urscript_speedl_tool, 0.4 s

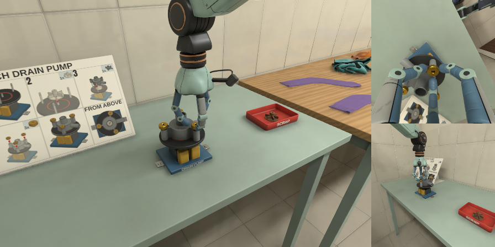R 12 277 479, 1 100 0, -66 0 -75, 29, tips 0 -23 147, 20 11 146, -19 11 146. Camera 422, -2 51 86, 100 5 0

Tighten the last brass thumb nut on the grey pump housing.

speedl(in_tool([0.002, -0.001, -0.025, 0.00, 0.00, -0.73]), a=5)
rq_move(207)
set_thumb([0.000, 0.014, 0.000])
set_index([-0.012, -0.005, 0.000])
set_middle([0.011, -0.006, 0.000])
